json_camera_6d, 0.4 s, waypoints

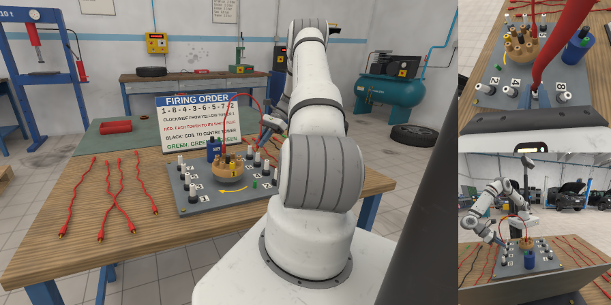R 124 -38 966, -58 82 -1, -51 -34 79, 12. Base. Camera 475, 0 -91 -40
{"arm": {"position": [0.124, -0.038, 0.966], "rotation": [-0.641, -0.464, -0.611, -0.505, -0.345, 0.791], "gripper": 0.012}, "base": [0.000, 0.000, 0.000]}

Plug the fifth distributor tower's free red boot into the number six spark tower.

{"arm": {"position": [0.124, -0.025, 0.972], "rotation": [-0.637, -0.461, -0.618, -0.505, -0.357, 0.786], "gripper": 0.000}, "base": [0.000, 0.000, 0.000]}
